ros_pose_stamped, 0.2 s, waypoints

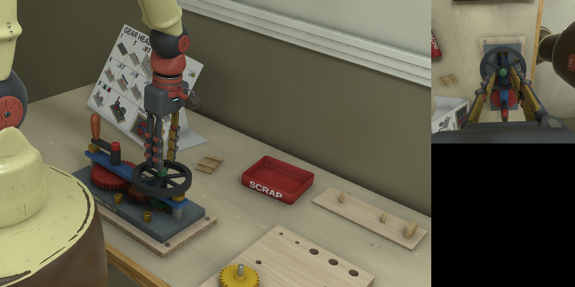R 453 -27 186, -1 1 -100, -99 11 1, 42. Base. Camera -412 -665 823, 76 44 -48, 54 -84 8
pose: {position: {x: 0.4530, y: -0.0274, z: 0.1859}, orientation: {x: 0.666, y: -0.746, z: -0.006, w: 0.002}}
gripper: {position: 0.0415}
base: {forward: 0.0000, left: 0.0000, turn_left: 0.000}

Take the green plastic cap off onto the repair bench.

pose: {position: {x: 0.4522, y: -0.0275, z: 0.1683}, orientation: {x: 0.666, y: -0.746, z: -0.003, w: 0.002}}
